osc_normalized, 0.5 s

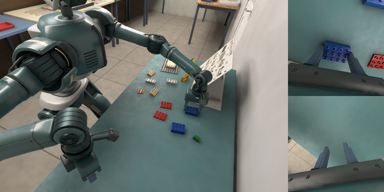R 270 -421 151, 0 0 -100, 77 -64 0, 39. L 604 54 18, 0 -1 -100, -100 6 0, 64. Base. Camera 445 -595 632, -12 74 -66, 98 21 5

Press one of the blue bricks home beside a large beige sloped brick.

[0.000, 0.000, 0.000, 0.000, 0.000, 0.000, 0.29, -0.117, -0.017, 0.168, 0.000, 0.000, 0.000, 0.04, 0.000, 0.000, 0.000]
